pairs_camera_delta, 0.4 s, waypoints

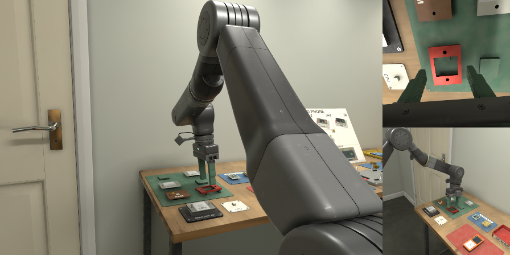R 56 175 834, 10 99 8, -37 -4 93, 63. Camera 1177, 3 -99 -17

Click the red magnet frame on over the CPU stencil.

position x=+2 y=+27 z=+2
